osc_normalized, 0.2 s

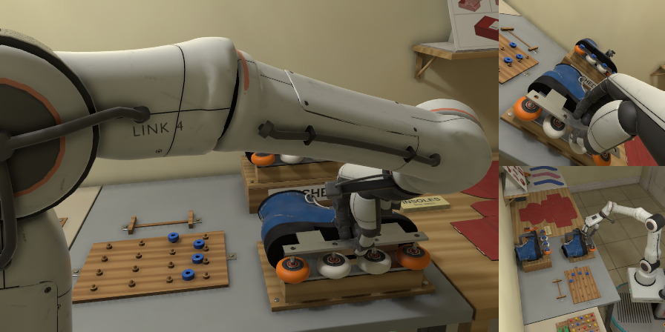R 515 -281 127, 19 5 -98, 93 30 20, 17, tips 22 47 176, 34 86 178, 9 85 178, -15 60 79, -31 60 72. Base. Camera -110 -239 516, 90 20 -38, 19 -98 -5

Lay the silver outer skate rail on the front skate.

[0.003, 0.001, -0.044, 0.012, 0.006, 0.009, 0.97, 0.000, 0.000, 0.000, 0.000, 0.000, 0.000, 0.000, 0.000, 0.000, 0.000, 0.000, 0.000, 0.000, 0.000, 0.000, 0.000, 0.000, 0.000]
